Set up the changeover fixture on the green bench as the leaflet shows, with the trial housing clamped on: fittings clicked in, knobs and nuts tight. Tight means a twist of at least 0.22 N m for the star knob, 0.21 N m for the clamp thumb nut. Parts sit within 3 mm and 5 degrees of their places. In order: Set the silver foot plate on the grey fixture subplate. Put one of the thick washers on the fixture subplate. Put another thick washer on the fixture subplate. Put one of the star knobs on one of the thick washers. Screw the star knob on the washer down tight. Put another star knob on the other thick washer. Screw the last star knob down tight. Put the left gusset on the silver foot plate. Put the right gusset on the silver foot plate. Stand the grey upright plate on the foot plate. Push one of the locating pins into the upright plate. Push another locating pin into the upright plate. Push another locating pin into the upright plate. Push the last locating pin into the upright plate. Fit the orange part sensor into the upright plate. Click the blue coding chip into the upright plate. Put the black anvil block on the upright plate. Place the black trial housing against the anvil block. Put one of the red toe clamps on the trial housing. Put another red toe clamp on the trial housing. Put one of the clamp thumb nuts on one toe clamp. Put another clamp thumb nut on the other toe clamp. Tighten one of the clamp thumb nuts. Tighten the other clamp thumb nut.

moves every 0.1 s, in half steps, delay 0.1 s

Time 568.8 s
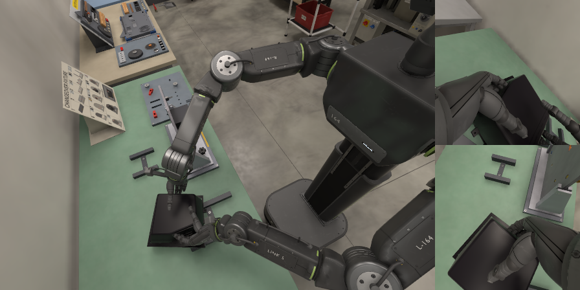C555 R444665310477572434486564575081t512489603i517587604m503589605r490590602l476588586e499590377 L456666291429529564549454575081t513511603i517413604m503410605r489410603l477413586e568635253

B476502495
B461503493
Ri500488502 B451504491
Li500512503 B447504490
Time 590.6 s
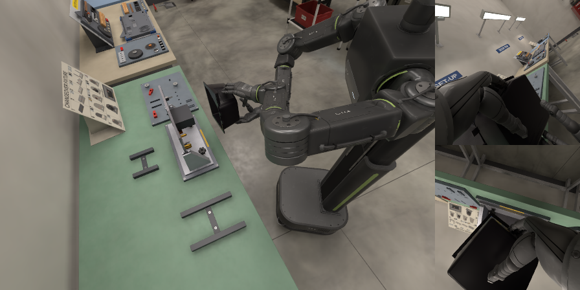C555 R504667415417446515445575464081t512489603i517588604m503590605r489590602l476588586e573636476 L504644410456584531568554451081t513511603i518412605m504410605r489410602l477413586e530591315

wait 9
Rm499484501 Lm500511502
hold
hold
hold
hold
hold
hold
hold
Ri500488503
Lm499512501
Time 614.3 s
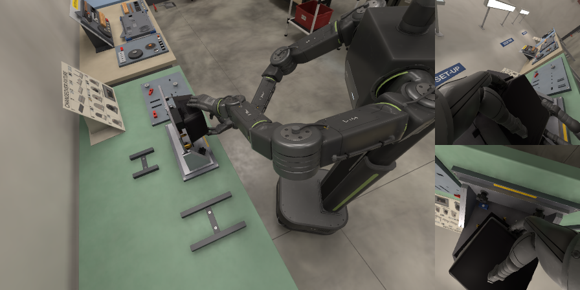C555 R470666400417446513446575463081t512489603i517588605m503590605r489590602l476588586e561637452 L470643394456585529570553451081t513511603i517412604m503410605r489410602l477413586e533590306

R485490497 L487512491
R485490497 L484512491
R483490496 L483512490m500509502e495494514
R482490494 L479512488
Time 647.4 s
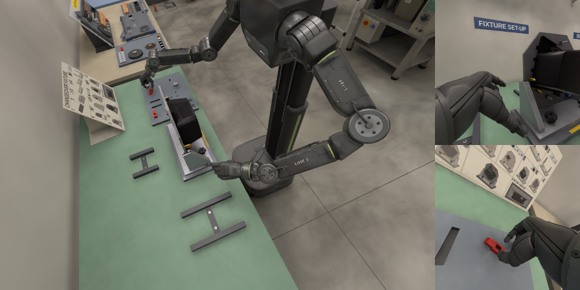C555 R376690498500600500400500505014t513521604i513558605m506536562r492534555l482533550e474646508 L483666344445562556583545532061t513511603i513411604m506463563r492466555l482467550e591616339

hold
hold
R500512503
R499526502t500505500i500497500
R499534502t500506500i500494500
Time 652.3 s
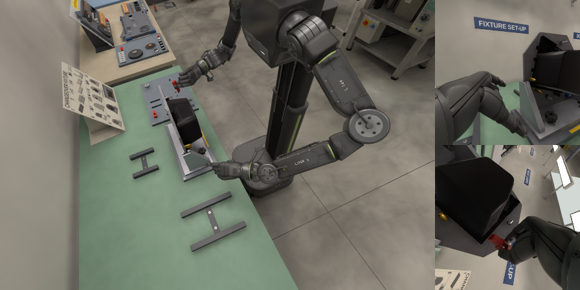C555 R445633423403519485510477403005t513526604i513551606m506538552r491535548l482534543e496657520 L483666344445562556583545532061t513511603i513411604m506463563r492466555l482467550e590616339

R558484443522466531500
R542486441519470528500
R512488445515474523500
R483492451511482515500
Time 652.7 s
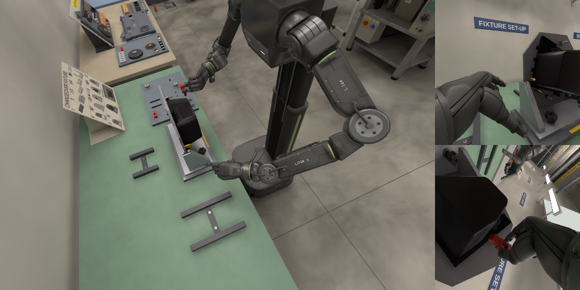C555 R454630412405505469530493405005t513526604i513551606m506538552r491535548l482534543e489654517 L483666344445562556583545532061t513511603i513411604m506463563r492466555l482467550e590616339

R462494463
R460496477
hold
hold
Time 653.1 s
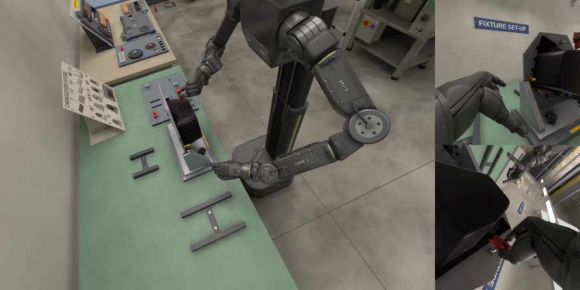C555 R450629405407500462538500407005t513526604i513551606m506538552r491535548l482534543e481651513 L483666344445562556583545532061t513511603i513411604m506463563r492466555l482467550e591616339

R499498502
hold
hold
hold
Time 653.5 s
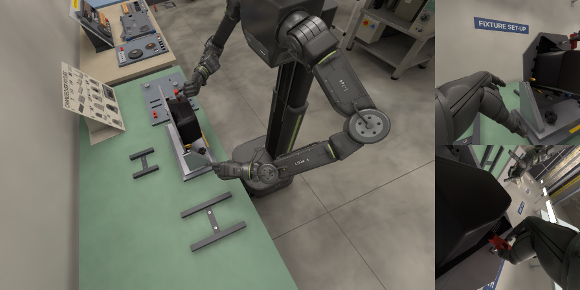C555 R448629404408500462538500408005t513526604i513551606m506538552r491535548l482534543e480650512 L483666344445562556583545532061t513511603i513411604m506463563r492466555l482467550e591616339

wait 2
R499498502499498502500
R493500500499496502500
R487500498499494502500
R483500496
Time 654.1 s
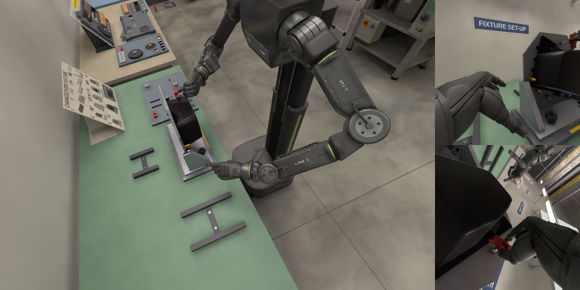C555 R448629404408500461539500408005t513526604i513551606m506538552r491535548l482534543e480650513 L483666344445562556583545532061t513511603i513411604m506463563r492466555l482467550e591616339

R482500494t503520493r500501499l500501499
R480498493
R480498493
R479498495
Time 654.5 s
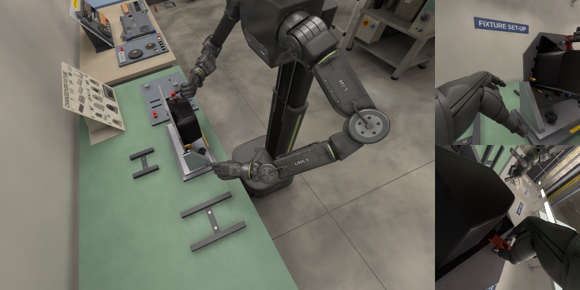C555 R445629402409499459541500409006t514526604i513551606m506538552r491535547l482535543e477649512 L483666344445562556583545532061t513511603i513411604m506463563r492466555l482467550e591616339

R482498497
R485498497
R487498498
R490498497
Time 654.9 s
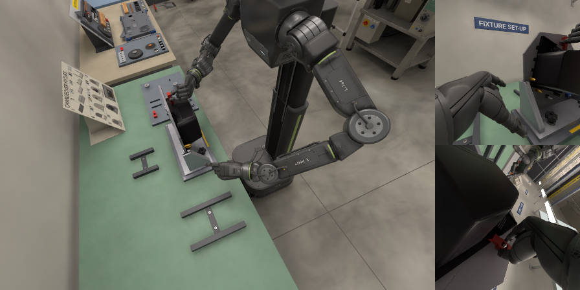C555 R441629401409499459541500409006t514526604i513551606m506538552r491535547l482535542e476648511 L483666344445562556583545532061t513511603i513411604m506463563r492466555l482467550e591616339

R490498497
R490498497
R493498500
R496498502
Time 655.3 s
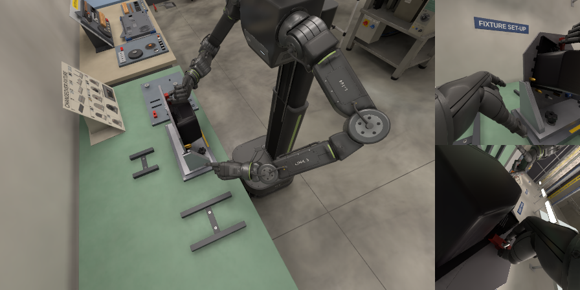C555 R439629400409499459541500409006t514526604i513551606m506538552r491535547l482535542e475647510 L483666344445562556583545532061t513511603i513411604m506463563r492466555l482467550e591616339

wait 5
Rt501510497i502489496
Rt501500500i500499500
Rt500499500i500501500
Rt500499500i500501500
Rt500498500i500502500
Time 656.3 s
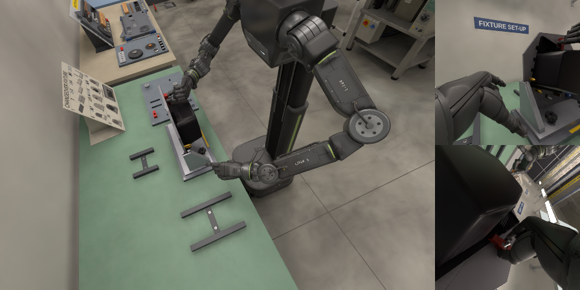C555 R439629400409499459541500409008t514525605i513553606m506538552r491535547l482535542e474647510 L483666344445562556583545532061t513511603i513411604m506463563r492466555l482467550e591616339

Rt500497500i500502500
Rt499493500i499507499m500499504r500500502l500499503
Rt499492500i500506499m500500505r500499503
R500500503t498492500m499500506r500499506l501498505
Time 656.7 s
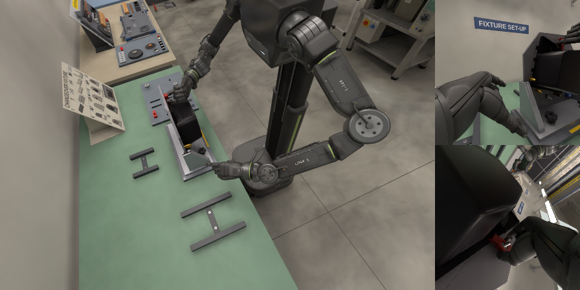C555 R439629400409499459541500409013t514521604i513557605m506537554r491535548l482535544e474647510 L483666344445562556583545532061t513511603i513411604m506463563r492466555l482467550e591616339

Ri500501500m499500505l500499503
Rm500500504l500500502
Rm500500502r500500502l500500501
R510498507t499494500i499503500m500500502r500500502l501500501
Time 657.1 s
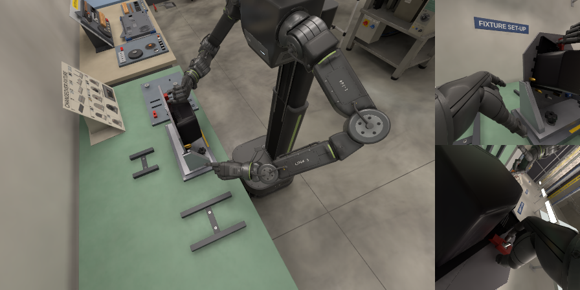C555 R439629400409499459541500409020t512516604i513560605m505537561r492534553l481533548e474647510 L483666344445562556583545532061t513511603i513411604m506463563r492466555l482467550e591616339

R525498513i500504500
R547498521t500495500i500503500l500500501
R565500529t500501500r500500501l500500501e527514521
R569500544498502496500t501504500
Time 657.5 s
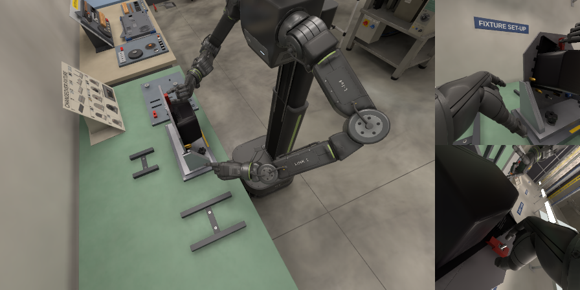C555 R443629402409499459541500409027t512511604i513564605m505537562r492534555l482533549e476648511 L483666344445562556583545532061t513511603i513411604m506463563r492466555l482467550e591616339

R558506563495508489500
R534514583492514480500
R502520597489522470500
R476524606488526465500
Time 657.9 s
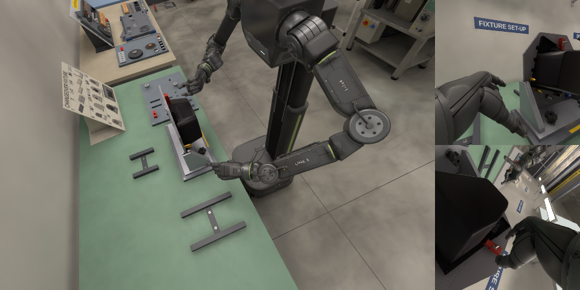C555 R452631412407505463536494407023t513515604i513564605m505537562r492534555l482533549e483651519 L483666344445562556583545532061t513511603i513411604m506463563r491466555l482467550e591616339

R464526609488528462500
R460528609486528461500
R458528608486528461500
R457528599488530462500
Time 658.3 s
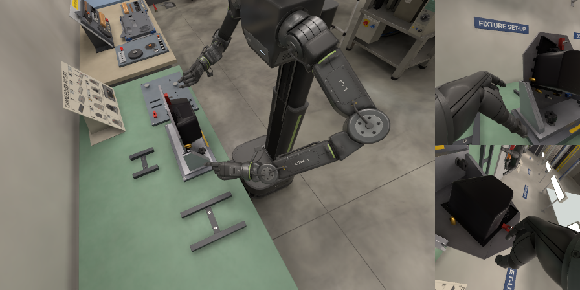C555 R446636430406524476520482404023t513515604i513564605m505537562r492534555l482533549e491650532 L483666344445562556583545532061t513511603i513411604m506463563r492466555l482467550e590616339

R455528588488530462500
R453530572488530462500
R451532556486530461500
R449534537486530461500
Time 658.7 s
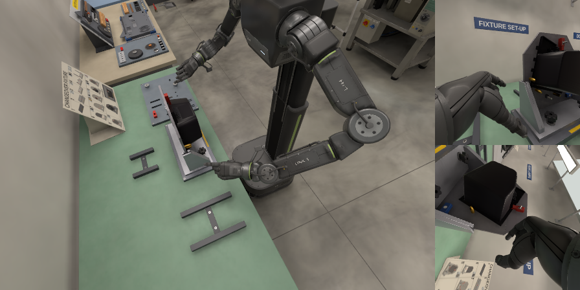C555 R439641444410543489499473404023t513515604i513564605m505537562r492534555l482533549e495646541 L483666344445562556583545532061t513511603i513411604m506463563r492466555l482467550e590616339

R447536519486528461500
R448538507488528462500
R448536500488528462500
R447536499488528462500
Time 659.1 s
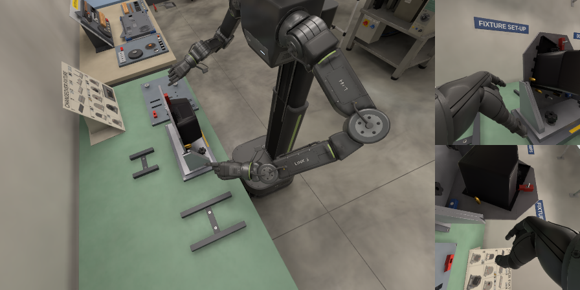C555 R430648447421562498477468408023t513515604i513564605m505537562r492534555l482533549e494648538 L483666344445562556583545532061t513511603i513411604m506463563r492466555l482467550e590616339

R445536498488528462500
R445538498488528462500
R445538498486528461500
R447536499486528461500
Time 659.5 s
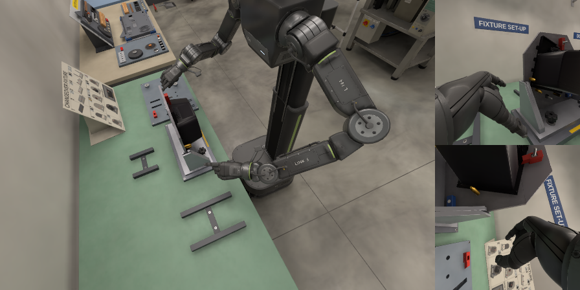C555 R421655447437578505456470416023t513515604i513564605m505537562r492534555l482533549e491651529 L483666344445562556583545532061t513511603i513411604m506463563r492466555l482467550e591616339

R447536499486526461500
R444538499488526462500
R444538499488526462500
R444538499488528462500
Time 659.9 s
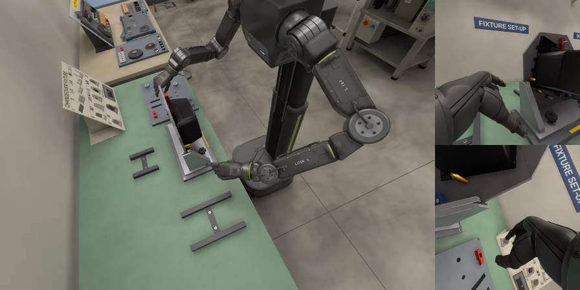C555 R412663446458590507437476426023t513515604i513564605m505537562r492534555l482533549e486652520 L483666344445562556583545532061t513511603i513411604m506463563r492466555l482467550e591616339

R446538501488528462500
R446538501488528462500
R446540501488528462500
R446540501487526464500
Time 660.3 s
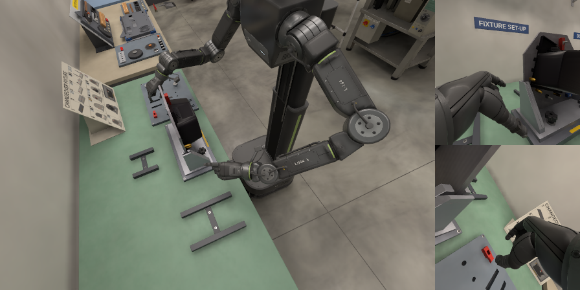C555 R403669445480598505422488439023t513515604i513564605m505537562r492534555l482533549e480651511 L483666344445562556583545532061t513511603i513411604m506463563r492466555l482467550e591616339

R446540501487526464500
R448550500487524466500
R457566502491522471500
R470576501492516480500
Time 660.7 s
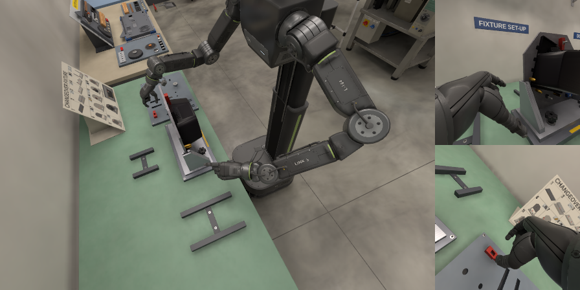C555 R395677445502600499413502451023t513515604i513564605m505537562r492534555l482533549e474647502 L483666344445562556583545532061t513511603i513411604m506463563r492466555l482467550e591616339

R485572504
R495556504
hold
hold
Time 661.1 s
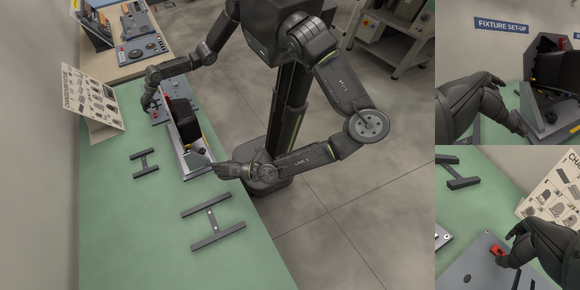C555 R392689445509600497410507456023t513515604i513564605m505537562r492534555l482533549e472646497 L483666344445562556583545532061t513511603i513411604m506463563r491466555l482467550e591616339

hold
hold
hold
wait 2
R500510503501502498500
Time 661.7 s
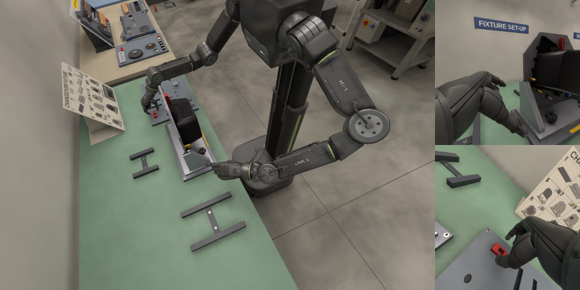C555 R392690445508600497410506456023t513515604i513564605m505537562r492534555l482533549e472646497 L483666344445562556583545532061t513511603i513411604m506463563r492466555l482467550e591616339

R500520503
R500528503
R502528501500502500500t500502500i500498500
R502526501t500504500i500495500
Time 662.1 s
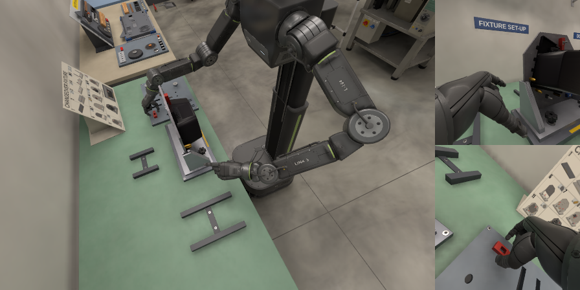C555 R392693445509600497410507457023t513515604i513564605m505537562r492534555l482533549e472646496 L483666344445562556583545532061t513511603i513411604m506463563r491466555l482467550e591616339

R502522501t500504500
R500514503t500504500i500496500
Rt500504500i500496500
Ri500496500
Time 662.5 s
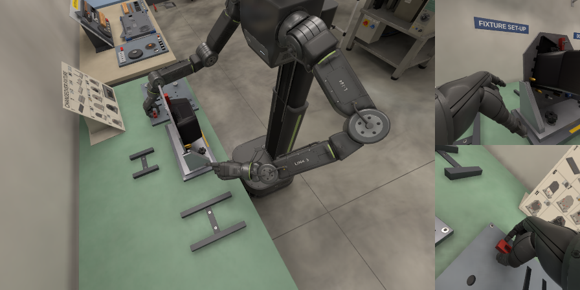C555 R392697445509600497410507458016t513519604i513559605m505537562r492534555l482533549e472646495 L483666344445562556583545532061t513511603i513411604m506463563r492466555l482467550e591616339

Rt500504500i500496500
Rt500504500i500495500
Rt500504500i500495500
Rt500504500i500495500
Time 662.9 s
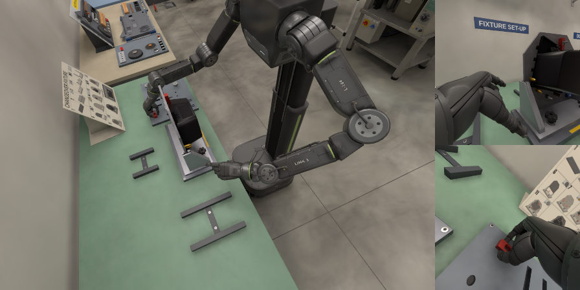C555 R392697445509600497410507458009t513524604i513554605m505537562r492534555l482533549e472646495 L483666344445562556583545532061t513511603i513411604m506463563r492466555l482467550e591616339

Rt500499500i500499500
Rt500507498i501492497m500500499r500500499
Rt501515495i502484494m500500497r500500497l500500498
Rt502521493i503481492l501500498
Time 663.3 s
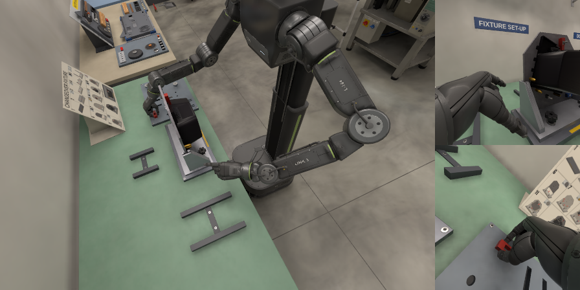C555 R392697445509600497410507458007t513524604i513551605m505537562r492534555l482533549e472646495 L483666344445562556583545532061t513511603i513411604m506463563r492466555l482467550e591616339

Rt502520493m500500497
Rt502520493i503482493m500500497r500500498l501501498
Rr500500498
Rm500500497r500500498l500500498
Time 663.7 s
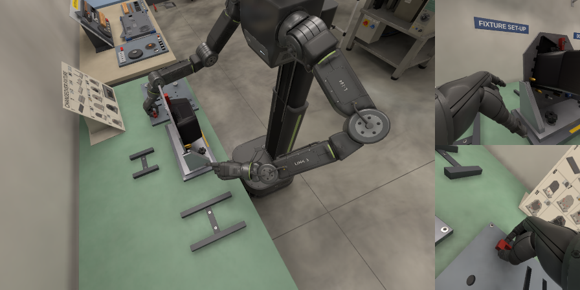C555 R392697445509600497410507458006t513526604i513551605m505537558r492534552l482534547e472646495 L483666344445562556583545532061t513511603i513411604m506463563r492466555l482467550e591616339

hold
R502496501i503481492m500500498r500500498l500500498
R502484501m500500498
R503468502
R505442503m500500498r500501498l500501499
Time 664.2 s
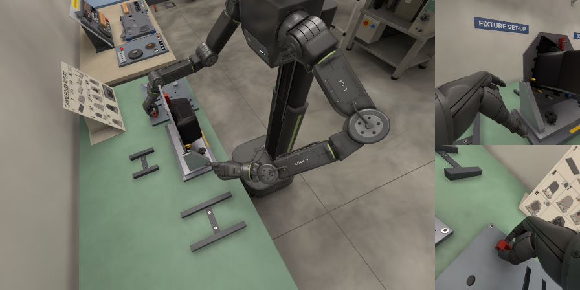C555 R392695445509600497410507458006t513526604i513551605m505537554r492534549l482534544e472646495 L483666344445562556583545532061t513511603i513411604m506463563r491466555l482467550e591616339

R512426504500498503500
R535428505506490512500
R560444508511482523500
R583462510514474529500
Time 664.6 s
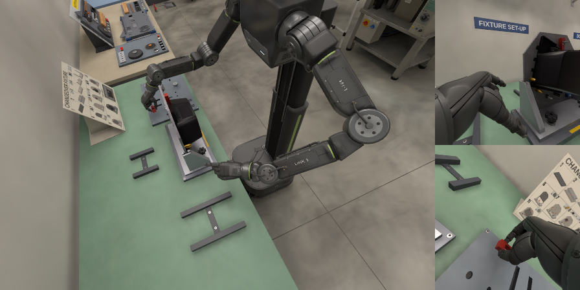C555 R395685445505600499411504455006t513526604i513551605m505537553r492535548l482535543e473647498 L483666344445562556583545532061t513511603i513411604m506463563r492466555l482467550e591616339

R593472510515472535500
R598478511515470535500
R598480511515470535500
R596480510516470533500e559516569
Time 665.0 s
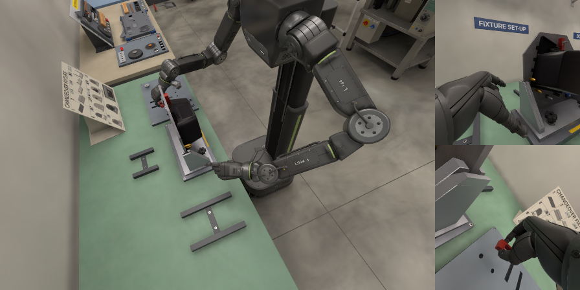C555 R409680447485599507419492442006t513526604i513551605m505537553r492535548l482535543e484653509 L483666344445562556583545532061t513511603i513411604m506463563r491466555l482467550e591616339

R596480510516472533500e557510568
R595480511517472534500
R597482512516470536500
R597482512516470536500
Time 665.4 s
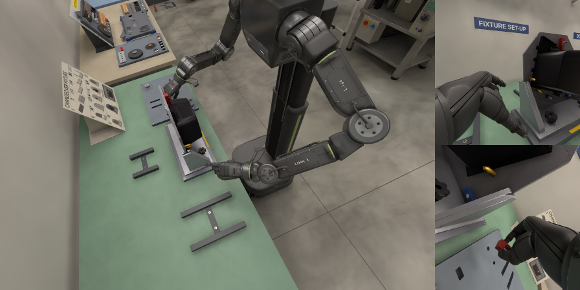C555 R424676448464593512432483429006t513526604i513551605m505537553r492535548l482535543e494655520 L483666344445562556583545532061t513511603i513411604m506463563r492466555l482467550e591616339

R598484511515470535500
R594484506516472533500
R589488499517472534500
R581494486516472536500
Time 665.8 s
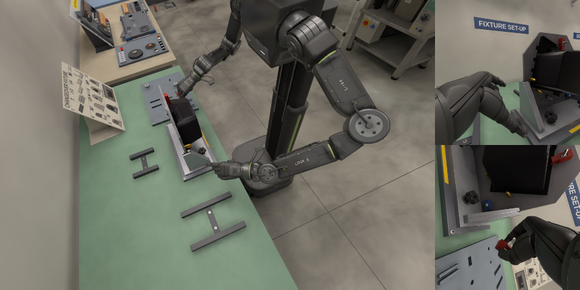C555 R439673450444582512449478417006t513526604i513551605m505537553r492535548l482535543e504655530 L483666344445562556583545532061t513511603i513411604m506463563r492466555l482467550e590616339

R574500472516470536500
R565508453516470536500
R558512438515470535500
R551518428515472535500t503520493m500501500r500501499l500500499
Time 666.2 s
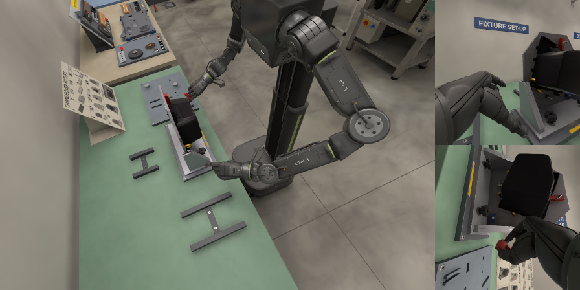C555 R450673444427567508469477408006t513526604i513551605m505537553r492535548l482535543e512655533 L483666344445562556583545532061t513511603i513411604m506463563r491466555l482467550e590616339

R547522420515472535500
R546524415516470536500e505520452
R544524414516470536500
R543524412516470536500
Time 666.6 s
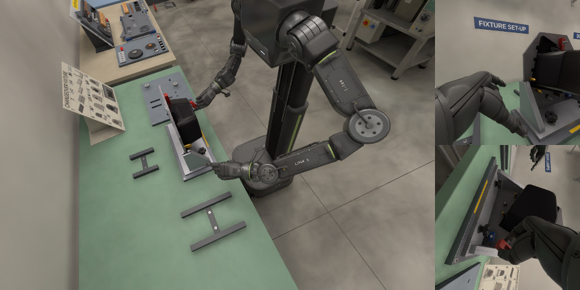C555 R457676430414550501488482402006t513526604i513551605m505538553r492536547l482535542e515658526 L483666344445562556583545532061t513511603i513411604m506463563r492466555l482467550e590616339

R541526414515470535500
R540526413515470535500
R541526414516470533500
R539524415516470533500
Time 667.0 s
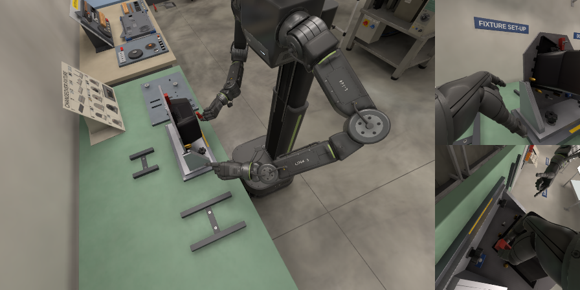C555 R464680415406532490508491401006t513526604i513551605m505538553r492536547l482535542e516661517 L483666344445562556583545532061t513511603i513411604m506463563r492466555l482467550e590616339

R539524415516470533500
R529524415516472533500
R516524418512474531500
R489518433511480523500e460496442
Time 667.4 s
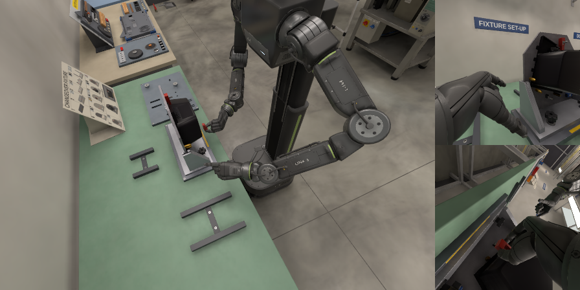C555 R469683400404514477524503403006t513526604i513551605m505538553r492536547l482535542e514663507 L483666344445562556583545532061t513511603i513411604m506463563r491466555l482467550e590616339

R464510447505488513500e454494450
R442504461504494505500
R433502470
R436500476
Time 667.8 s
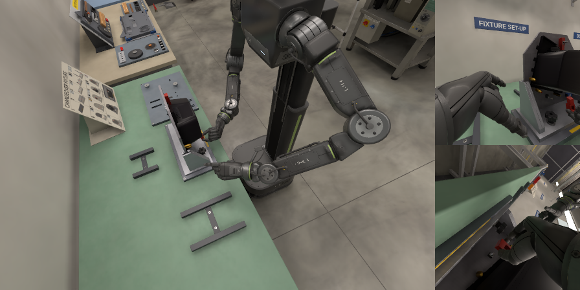C555 R464685390405507470530509405006t513526604i513551605m505538553r492536547l482535542e508662498 L483666344445562556583545532061t513511603i513411604m506463563r492466555l482467550e590616339

R447498482
R465498490
R483498496
hold
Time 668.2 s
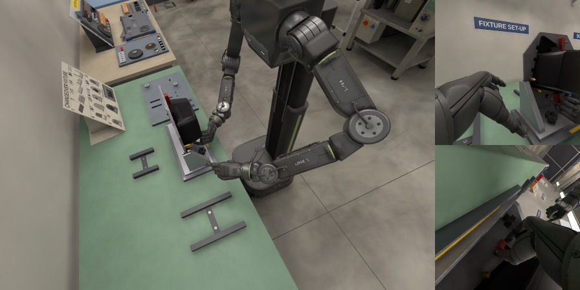C555 R455685387405508470531509405006t513526604i513551605m505538553r492536547l482535542e503661494 L483666344445562556583545532061t513511603i513411604m506463563r492466555l482467550e591616339

hold
hold
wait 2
R499498502498494503500
R494498501495488507500
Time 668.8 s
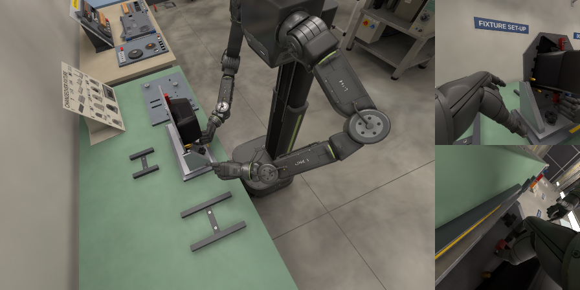C555 R455685387405508470531509405006t513526604i513551605m505538553r492536547l482535542e502661493 L483666344445562556583545532061t513511603i513411604m506463563r491466555l482467550e591616339

R492500501495482511500
R487500501495480511500
R481500499
R479498495499492504500
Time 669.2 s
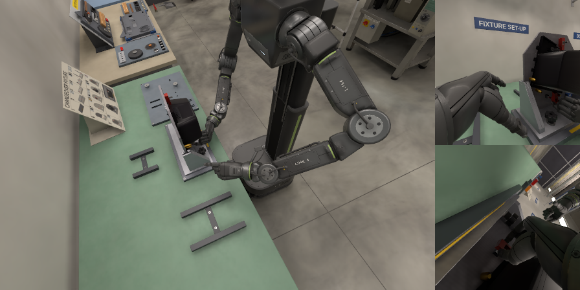C555 R453685386408502461539508408006t513526604i513551605m505538553r492536547l482535542e498660495 L483666344445562556583545532061t513511603i513411604m506463563r492466555l482467550e591616339

R477498494
R477498494
R482498494
R483500496
